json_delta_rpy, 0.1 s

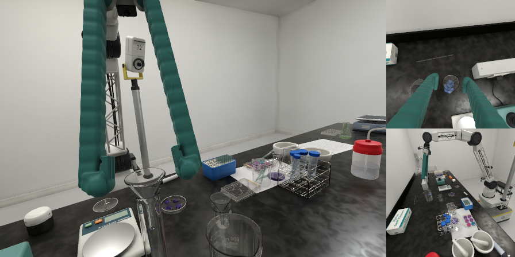R 1038 -39 283, 33 -9 -94, -26 -97 0, 78. Camera 1257 -84 372, -86 47 -20, 49 87 -8

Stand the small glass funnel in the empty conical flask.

{"arm": {"grip": 0.24}}
